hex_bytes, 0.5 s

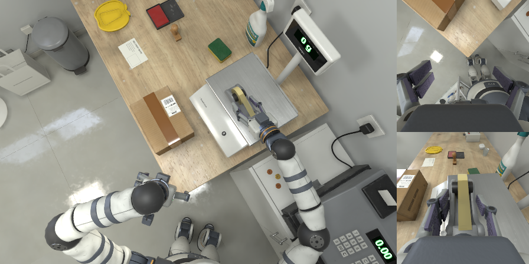R 164 873 267, -40 49 77, 89 0 46, 58. L -101 785 -21, 3 100 8, 95 0 -33, 120. Camera 1049, 0 98 19, 100 0 0

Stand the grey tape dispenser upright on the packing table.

6D62ED62A8008008009789074EAAD47DFB31A8453C
